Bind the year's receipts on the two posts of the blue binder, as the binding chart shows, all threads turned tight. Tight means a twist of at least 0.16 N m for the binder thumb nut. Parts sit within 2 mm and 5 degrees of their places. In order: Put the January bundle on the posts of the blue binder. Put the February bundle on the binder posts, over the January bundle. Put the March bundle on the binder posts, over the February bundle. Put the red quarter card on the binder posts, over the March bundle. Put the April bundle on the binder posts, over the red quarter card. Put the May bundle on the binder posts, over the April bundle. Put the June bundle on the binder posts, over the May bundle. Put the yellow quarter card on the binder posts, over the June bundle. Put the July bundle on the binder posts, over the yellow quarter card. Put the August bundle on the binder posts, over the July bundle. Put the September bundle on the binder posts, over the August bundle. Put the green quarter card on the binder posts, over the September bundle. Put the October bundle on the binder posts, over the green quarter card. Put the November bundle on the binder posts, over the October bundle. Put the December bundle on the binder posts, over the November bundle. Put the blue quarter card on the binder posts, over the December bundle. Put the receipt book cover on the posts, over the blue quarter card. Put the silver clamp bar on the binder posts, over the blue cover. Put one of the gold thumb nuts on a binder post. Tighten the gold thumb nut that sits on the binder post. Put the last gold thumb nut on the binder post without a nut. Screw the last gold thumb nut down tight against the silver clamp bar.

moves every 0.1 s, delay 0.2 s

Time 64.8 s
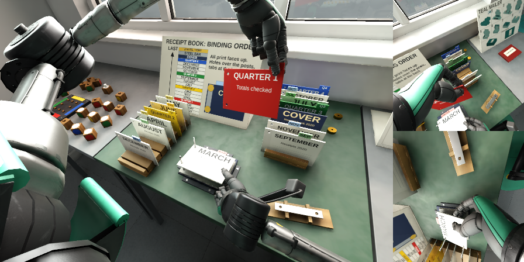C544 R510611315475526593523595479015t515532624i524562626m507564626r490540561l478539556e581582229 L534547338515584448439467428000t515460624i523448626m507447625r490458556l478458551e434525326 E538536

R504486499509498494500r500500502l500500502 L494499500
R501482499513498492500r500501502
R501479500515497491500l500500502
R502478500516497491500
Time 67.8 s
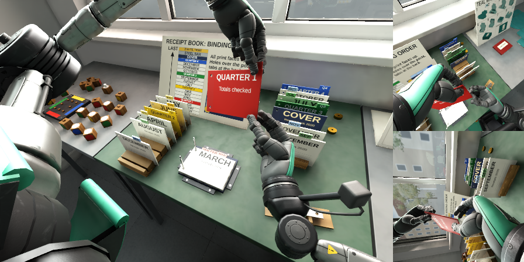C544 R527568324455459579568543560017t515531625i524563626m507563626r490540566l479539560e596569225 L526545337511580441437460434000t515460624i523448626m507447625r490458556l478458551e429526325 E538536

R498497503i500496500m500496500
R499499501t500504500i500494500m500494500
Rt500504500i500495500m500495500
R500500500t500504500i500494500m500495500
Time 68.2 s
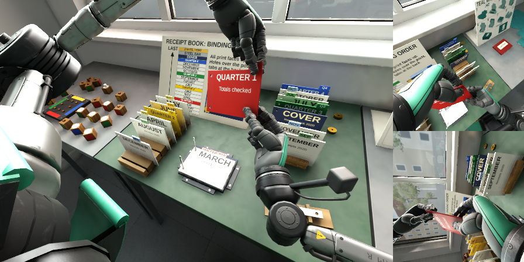C544 R525566327456459580568543560007t515536624i524558625m506558625r490540566l479539560e594569228 L526545337511580441437460434000t515460624i523448626m507447625r490458556l478458551e429526325 E538536

Rm500495500
Rt501508497i499496498m499496498r500500499l500500499
Rt502517493i498493496m499494496r501500497l500500497 Lt503483494i498509496m499507497
Rt503524489i497490495m499491494 L500499500t501494498i500503499m500502499
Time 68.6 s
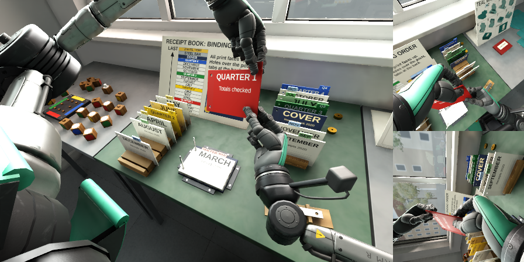C544 R525566327456459580568543560001t515538625i524553626m507554626r490540566l479539560e594569228 L526545337511580441437460434000t515460624i523448626m507447625r490458556l478458551e429526325 E538536

Rt503522491r500500497l501500497 L500498501t500501500i500499500m500499500
Rt502521491m499490494r500500497l501501498 L500496502t500501500i500499500m500499500
R499501499i497489495r500500497l501501498 L499494504t500499500i499501500m500500499
R497510494498500502500m499490495r500500497l500500498 L495486511501500500500t500499500i499500500
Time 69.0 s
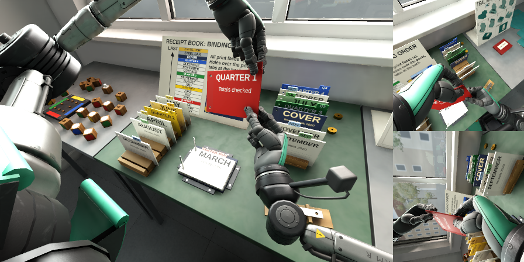C544 R525566327456459580568543560000t515540624i524553625m506553625r490540563l479539557e594569228 L526545337511580441437460434000t515461624i523448626m507447625r490458556l478458551e429526325 E538536

R494518489495500504500 L489480519t500503500i499497500m500497500
R490518488490500509500r500501497l500500498 L474490521504498499500t500507499i500490499m500492500r500502503l500501503
R486513491485500514500 L459507519507497499500t500505500i501491500m500493501r500502506e465505486
R484511492483500516500 L450517517508497499500i501495500r500502506l501503504e457508480
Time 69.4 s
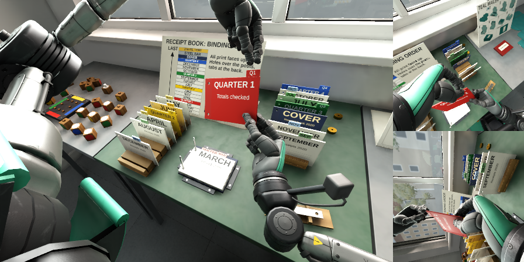C544 R524569326456460581567546559000t515540624i523553625m506553625r490540560l479540554e593571227 L524541341511580441437460434001t515462625i522447626m507446624r490458556l478458551e430525325 E538536

R484511492483500515500r499501498l500501498 L449518516508497499500i501499500r500500503l501501505
R485511492482500515500 L450520516508497500500r500500502
R485511493482500516500 L451520515508497500500r500500502
R486511493482500516500r500502499l500501499 L451520515508497499500l500500502
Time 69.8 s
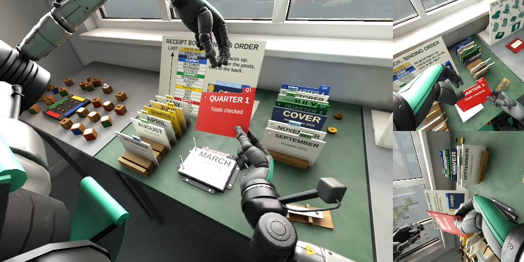C544 R519576322464470588556569546000t515540624i523553625m506553625r491541558l479540553e590575227 L507544349515585450439468428014t515468624i523438626m507439625r490460562l478461555e414528317 E538536

R485510493482500516500 L451520515508496499500r500500502
R485510493482500516500 L451520516508496499500r500500502
R486511493483500516500 L451520516509497500500
R487514493483500515500 L450520515509497500500e479507470
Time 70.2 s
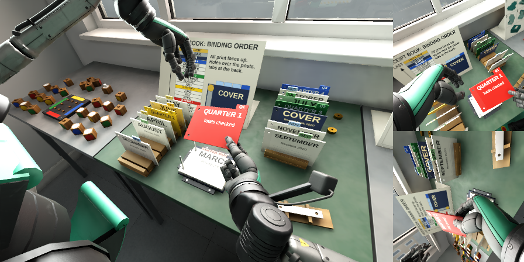C544 R512582319469487594537590525000t515540624i523553625m506553625r490542556l478542551e586577229 L486553356518590461442478421014t515468625i523438626m507439625r490460564l479461559e399532305 E538536

R488518494484500514500 L451520515508497499500
R492522497490500509500 L451520515508496499500
R498523499 L452522515508496500500
R500515499 L458528513507497500500
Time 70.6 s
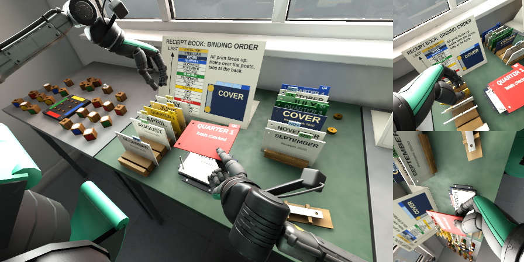C544 R506589316470506595512599498000t515540624i523553625m506553625r490543556l478542551e582581230 L463563364521595476447490416014t515468625i523438626m507439625r490460566l479461560e390535291 E538536

L467534510506498500500
R500501500 L481536505e496506489
L493531501
L500519500
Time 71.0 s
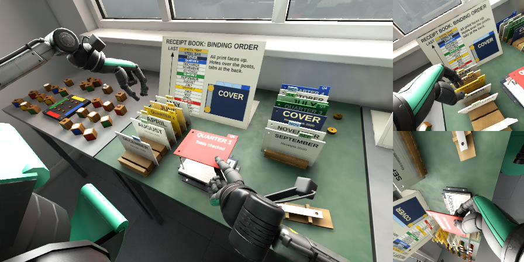C544 R505596315470508595509599494000t515540624i523553625m506553625r490543556l478542551e582583228 L445575371522596486451499413014t515468625i523438626m507439625r490460566l479461560e386536282 E538536

R501499500
hold
hold
hold
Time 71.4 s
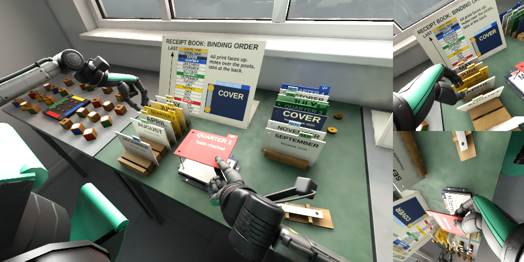C544 R505596315470508595509599494000t515540624i523553625m506553625r490543556l478542551e582582228 L444583371523597487451500413014t515468625i523438626m507439625r490460566l479461560e385537281 E538536

hold
R499503500499500499500 L500509501500499500500
R498505500 L499517501500498499500
R498506500499501499500 L500518500
R498506500499501499500 L502514499t500497500i500504500m500503500
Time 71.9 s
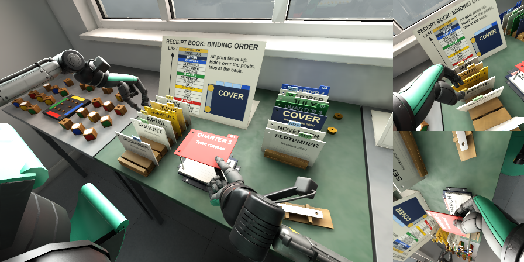C544 R505596315470509595510599494000t515540624i523553625m506553625r490543556l478542551e582582228 L444585371522597487451500413014t515468625i523438626m507439625r490460566l479461560e385537281 E538536

R499507499 L502508499t500494500i500506500m500505500
R500507499t501520492i499489496 L501504499i500506500m500505500
R500507500 Lt500495500i500506500m500505500
R500506500 Lt500495500i500506500m500505500
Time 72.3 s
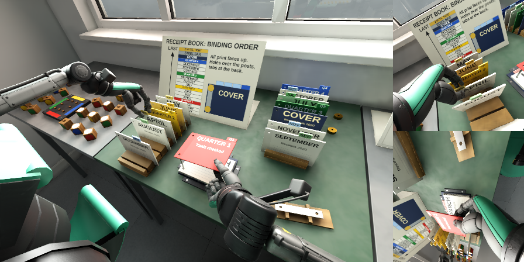C544 R504599315471510595511599493000t515540624i523553625m506553625r490543556l478542551e581583228 L444591371524596488453500412011t515466625i524440626m507440625r490460566l479461560e385537281 E538536

R500504500 Lt500499500i500504500m500506500
Lt501491497i499505498m499503498r500500499l500500499
Rt502521491i497491496 Lt502482493i498508496m499506496r500500497l500500497
Lt503474488i497509495m499508494l501500497
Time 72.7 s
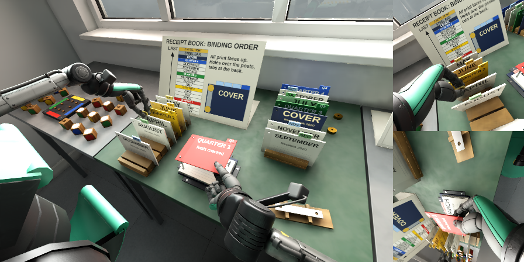C544 R504602315471510595511599493000t514540624i525552625m506553625r490543556l478542551e581584228 L444591371524596488453500412001t515462625i524446627m507446626r490460566l479461560e385537281 E538536

Lt503475489r500500497
Lt503474489i497512494m499510495r500500497l501499498
R500501500499500499500 L500498500t503476490i497514494m498512495l501500498
R500509500496500498500 L500489500r500500497l500500498
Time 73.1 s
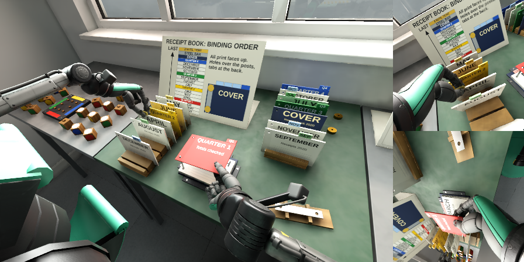C544 R504602315471510595511599493000t515540624i525552625m506553625r490543556l478542551e581584228 L444591371524596488453500412000t515460624i523447626m507446625r490460563l479461557e385537281 E538536

R499517502493500496500e492502505 L500477500r500500497l500500498
R499518503491500494500 L500467500
R498514502489500493500i496488495 L500460500r499499498l500499498
R498507502489500493500 L500453501e501501503
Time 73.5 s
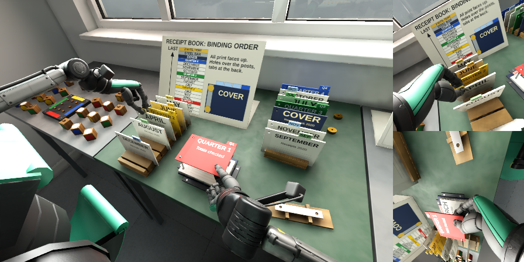C544 R504606316472517594514598487000t515540624i525553626m506552625r490543556l478542551e579584229 L444587371523596488453501412000t514460624i522447626m505447625r491460559l479460554e385537281 E538536

R499501502491500494500t500515494i497489496m500494497 L502448501e503501508
R500500502494500497500t500505498i500495498m500498499 L507447499499501500500r500499499l500499499
R499502502t500499500i501499500m500501500 L514453496497502500500
Rt499499500i500500499m500502500 L529468493493503501500
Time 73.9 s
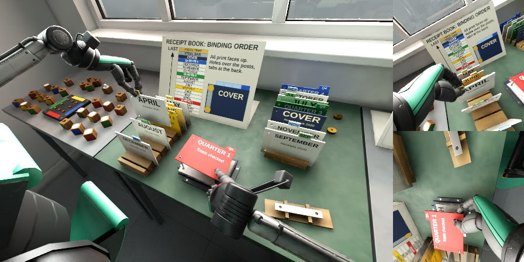C544 R504610316474531591522594475000t516541624i524556626m506552625r490543556l478542551e576582234 L444570371523597488453501412000t514460624i522447626m505447625r490459557l478459552e386537282 E538536

Rt499498500i499500499m500502500 L543483489490504501500t503476490r500499499
Rt499498500i499500499m500503500 L551493487489505501500
R501500500t499494500i500504499m500507500r500499501l500499501 L552497485489505501500
R506500498500500499500t498493500i499504499r500499502l501497503 L553497485489505501500
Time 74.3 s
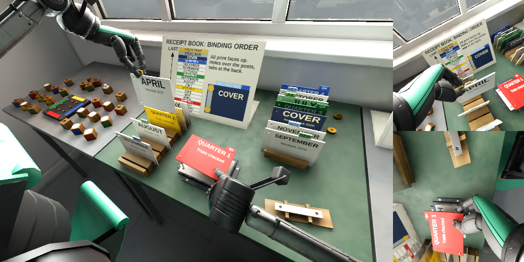C544 R504611316474534590523593472002t517539624i526559626m506554625r490543556l478542551e575582235 L453554369522596481450494414000t514460624i522447626m505447625r490459557l478458552e390534291 E538536

R512501497r500498506l500499504 L553497485489505501500
R516502496t499499500i499500500m500504501r500499504l500499503 L553497485489505501500
R517502496m500505501r500497504l501499505 L552497485489505501500
R516502497r500498503l501499504 L552498485489505501500
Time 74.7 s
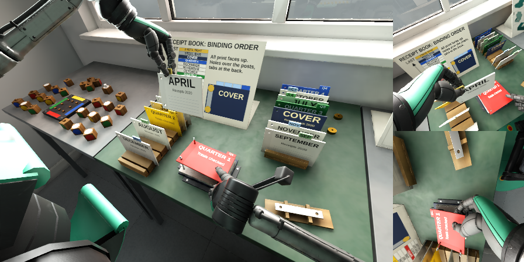C544 R506611316474535590524593471014t515532624i524563625m506558624r490542558l478540553e577582234 L478552361518591462443478421000t514460624i522447626m505447625r490458556l478458551e399532304 E538536

R514500497501500500500r500499503l501500504 L550498486490505501500e535495527
R508494498505499498500m500499500r500500502l500500502 L542498488491504501500e531494521
R503488499509498495500r500500502 L532497490493503501500
R500483499512498493500r500501502 L517499494
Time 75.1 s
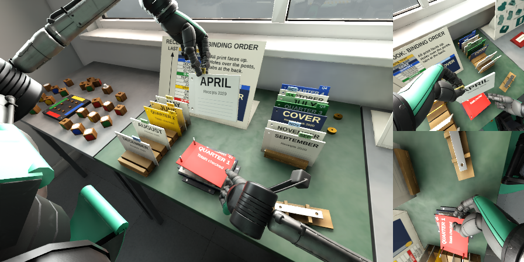C544 R513612314474534590524593472015t515532624i524562625m506563625r490539563l479539558e582581230 L500551354513584447438465430000t514460624i522447626m505447625r490458556l478458551e413530317 E538536

R500480499514498492500
R501479499516497492500
R503480500516497492500t500499500
R506481501516497491500
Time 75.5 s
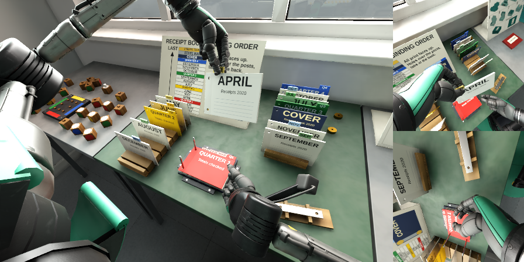C544 R513606314474524594532594485014t515532624i524561625m506562625r490540565l479539559e584579229 L508550351510580441436460434000t514460624i522447626m505447625r490458556l478458551e420529321 E538536

R509481502516497491500i500501500m500501500 L501499500
R511482502516497492500
R512483502516497492500
R512482503516497492500
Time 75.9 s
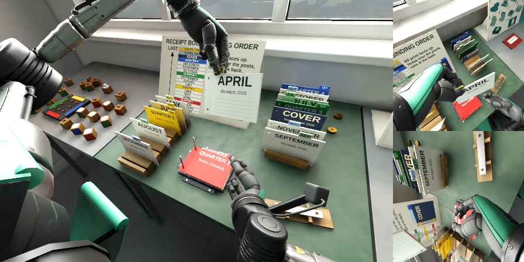C544 R515596315471505596544589509015t515532624i524561625m506562625r490540566l479539559e588577228 L508550351510580441436460434000t514460624i522447626m505447625r490458556l478458551e420529321 E538536

R512483503516497492500t500499500i500501500m500501500 Lt502476490r500499500l500500499
R512483503516497491500
R513482503516497491500e510496489
R513482503516497492500
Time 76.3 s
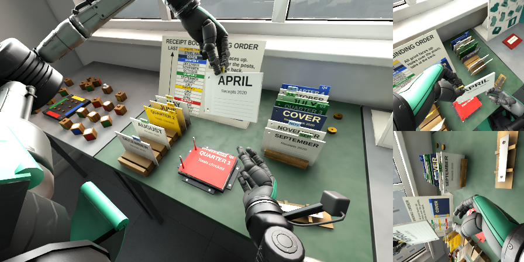C544 R521587316465484592554577533016t515531624i524563625m506563625r490540566l479539559e593574224 L508550351511580441436460434000t514460624i522447626m505447625r490458556l478458551e420529321 E538536

R512483503516497492500t500499500i500501500m500501500
R512483504516497491500
R512483504515496492500
R511486503513497493500
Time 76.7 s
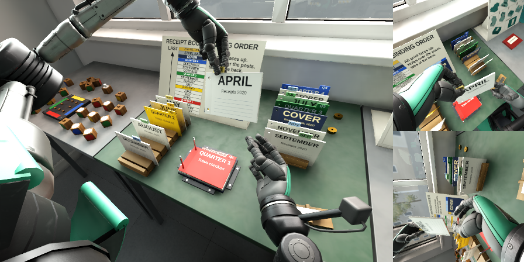C544 R525580317459470586560562550018t515531624i524563625m506563625r490540566l479539559e597572220 L508550351511580441436460434000t514460624i522447626m505447625r490457556l478458551e420529321 E538536

R508489501510498495500
R504494500505499497500
hold
hold
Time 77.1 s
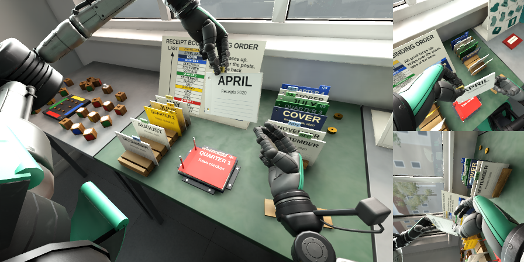C544 R530572318451458576564542565019t515530624i524564625m506564625r490540566l479539559e600570218 L508550351511580441436460434000t514460624i522447626m505447625r490457556l478458551e420529321 E538536

hold
R495497507500500503500
R490494513499500505500t500501500i500498500m500498500
R489493514t501505499m500497499
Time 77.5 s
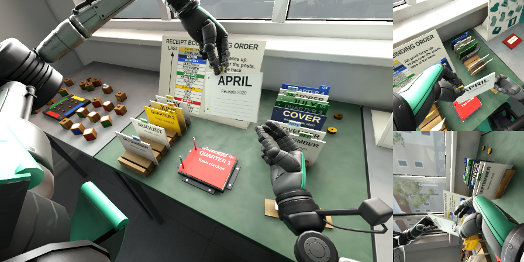C544 R530572319450457575564541565019t515530624i524564625m506564625r490540566l479539559e600569217 L508550351511580441436460434000t514460624i522447626m505447625r490457556l478458551e420529321 E538536

R491493512t500501500m500498500
R493494510t501502500m500499500
R495494509t501507499i499496499m500496499r500500498l500501498
R496496506500500501500t500502501i500495500m500496500r500500501l500500501
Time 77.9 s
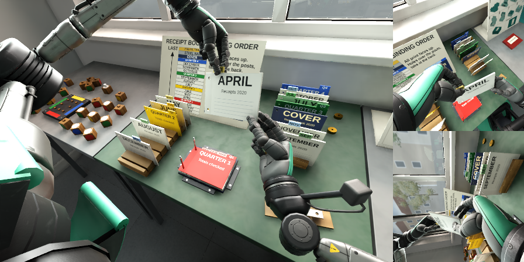C544 R526569324452456576562544565015t515532623i524562625m506562625r490540566l479539559e597570223 L508550351510580441436460434000t514460624i522447626m505447625r490457556l478458551e420529321 E538536

R498498503t500502501m500496500r500500501l500500501 Lt501477490
R499499501500500500500t499501501i500497501m500497501
Rt500504500i500496500m500496500
Rt500505500i500495500m500495500
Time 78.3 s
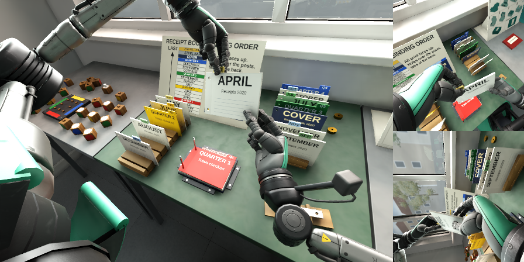C544 R525568327452455576562544565007t515535624i524558625m506558625r490540566l478539560e595570226 L508550351510580441436460434000t513460624i522447626m505447625r490457556l478458551e420529321 E538536

Rt500505500i500494500m500495500
Rt500503499i499498499m500499499
Rt501512495i498495497m500496497r500500498l501500498 Lt501482493i499511496m500508496
Rt502521491i498492496m499492495r500500497 L500499500t500494498i500504499m500503499
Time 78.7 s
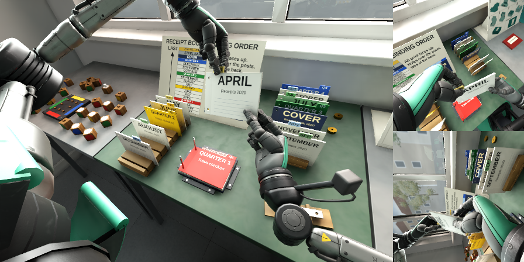C544 R525568327452456576562544565001t515538625i524554626m506554626r490540566l478539560e595570226 L508550351511580441436460434000t513460624i522447626m505447625r490457556l478458551e420529321 E538536

Rt503522490i498490495m499490494l501500497 L499498501t500501500i500499500m500499500
Ri498489496r500500497 L499497502t500501500i499499500m500499500
R500501499r500500497l501500497 L499494504t500499500i499500500m500501500
R497509494498500502500m500490495r500500497 L497486511t500499500i499500500m500500499
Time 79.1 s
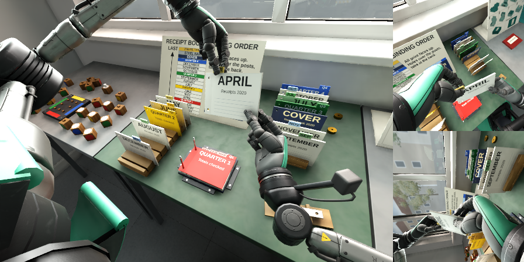C544 R525568327452456576562544565000t515540624i524554625m505554625r490540564l479539557e595570226 L508550351510580441436460434002t513462625i523445626m505446626r490457556l478458551e420529321 E538536

R494518489495500504500r500500497l500500498 L493481519501500500500t500502499i499497499m500497499
R490518488490501508500r500500497l500500498 L481492524505498500500t500506499i500492499m500492499r500502504l500501501
R486513490484501512500 L469508527509496499500t501506500i501493500r500501504l501502505
R483509492482501514500r500501498l500501498 L462519528511495498500i502496500m501496500r500503504l501501504
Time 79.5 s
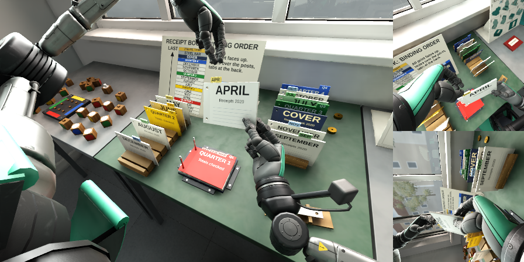C544 R523573324454458578560550562000t515540624i524553625m506554624r491540560l479539554e594572225 L506544357511581442436461433004t513463624i521444626m505444625r490457556l478458551e422528322 E538536

R483509492481501515500e492503508 L461522527512495499500r500501505l501501506
R484510493481501515500 L463523527512495499500r500501505
R485510493481501515500r499501499l500501499 L464524526512495499500r500499503l500501504
R485509493482501515500 L463524526511495499500r500500502l500500502
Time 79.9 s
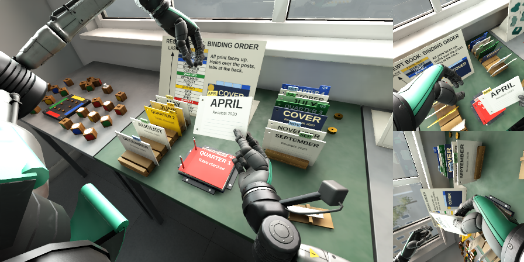C544 R518578321462469587550573547000t515540624i524553625m506554624r491541558l479540552e592575226 L493551368516588455441472425015t514468625i523439626m506438625r490460561l479460555e413530317 E538536

R484509492482501514500 L462523526511495499500
R484509493481501514500r500501499l500501499 L462523526512495499500r500500501
R486510493481501514500 L463525525512496499500
R487513493482501514500 L470532521510496499500
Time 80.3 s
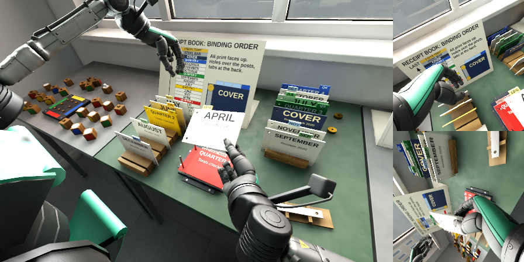C544 R511583318469487594532592524000t515540624i524553625m506554624r490541557l478541551e587577229 L477561380520594471446486417015t514468625i523439625m506438625r490460565l479461559e404533310 E538536

R488516494484501513500 L478537515507497499500
R492521497490501508500 L488536508
R497523499 L496530502502499500500
R500515500499500501500 L500517500
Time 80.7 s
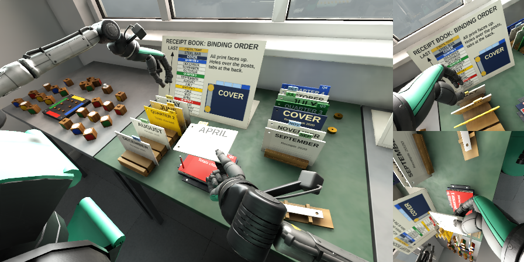C544 R505589315471506596513599498000t515540624i524553625m506554625r490542556l478542551e583579231 L464575390522596486451499413015t514468625i523439625m506438625r490460566l479461559e399533304 E538536

L500505499
R500500499
hold
R500500500 L500501500
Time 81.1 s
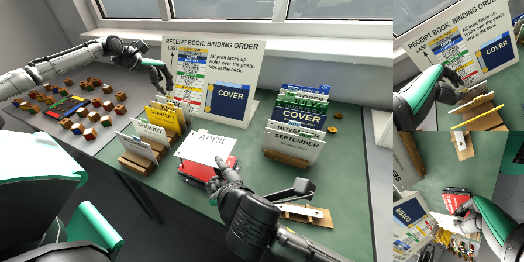C544 R504596315472509596510599494000t515540624i524553625m506554625r490542556l478542551e582581229 L463583391523597488451500413015t514468625i523439625m506438625r490460566l479461559e398534304 E538536

R500503500 L501508501499500500500
R500506500500501501500 L501514502499499500500
R499507500 L501515501
R499507500500501501500 L501513500500499500500
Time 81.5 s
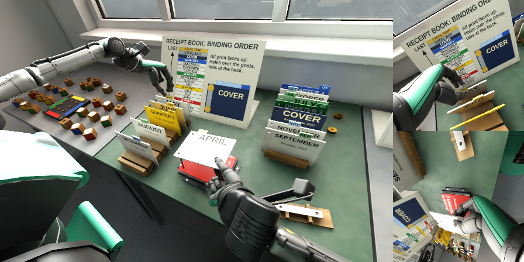C544 R504596315472509595510599494000t515540624i524553625m506554625r490542556l478542551e582581229 L463584391523597487451500413015t514468625i523439625m506438625r490460566l479461559e398534304 E538536

R499506500 L502511499
R500507499 L502508499t501496500i500503500m500502501
R500507499 L502505499t501494500i500505500m500504501
R500506500 L501503499t500494500i500505500m500505500
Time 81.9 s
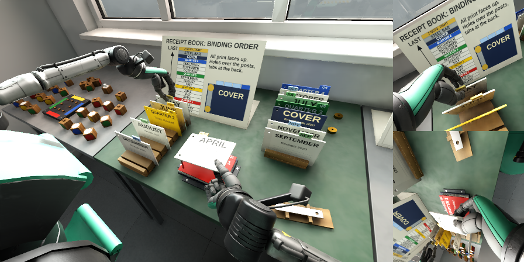C544 R504600315473509596508599493000t515540624i524553625m506554625r490542556l478542551e581583228 L464591391523596487453499412015t514468625i524439625m506438625r490460566l479461559e399535305 E538536

R500503500t503520492i497489495m499491496r500501500 Lt500494500i500506500m500506500
R500501500 Lt500495500i500506500m500506500
Li500506500m500505500
Lt500493498i499503499m500502499
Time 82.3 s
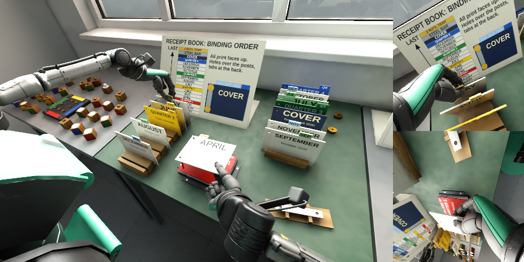C544 R504602315473509596508599493000t515540624i524553625m506554625r490542556l478542551e581583228 L464592391523596487453499412002t515462625i524445626m506444626r490460566l479461559e399535305 E538536

Lt502484494i498506497m500505496r500500498l500500498
Lt503476490i497509495m499508495r500500497
Lt503474489i498510495m499509495l501500497
Lt503473489i497513494m499511495r500500497
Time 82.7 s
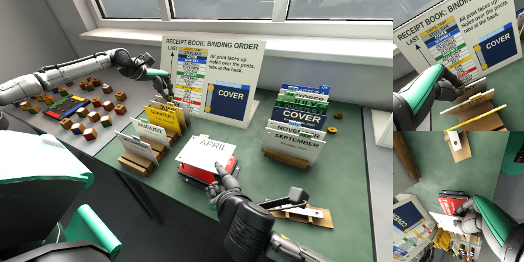C544 R504602315473509596508599493000t515540624i524553625m506554625r490543556l478542551e581583228 L464592391523596487453499412000t515461625i523447626m506446625r490460565l478461558e399535305 E538536

R500501500 L500498500t503475489r500500497l501499498
R500509501498500498500 L500489500l501499498
R500517502496500495500 L500477500m499512494r500500497l500500498
R499516502493499492500 L500466500l500500498
